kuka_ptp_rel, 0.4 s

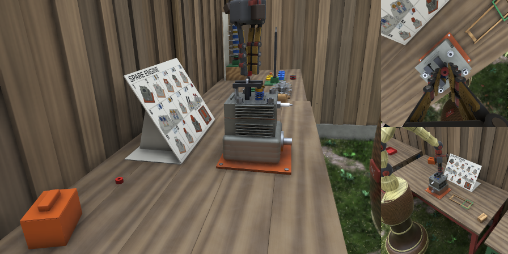R joints 25 5 34 99 0 43 -166, 489 -208 260, 0 0 -100, -62 -78 0, 18. Torso joints 271. Base. Camera 390 629 381, 31 -89 -33, -95 -30 -7

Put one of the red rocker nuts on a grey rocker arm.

PTP_REL {A1 0.02, A2 0.95, A3 0.59, A4 -0.27, A5 -0.02, A6 -1.22, A7 -0.01}
GRIP(9.3)
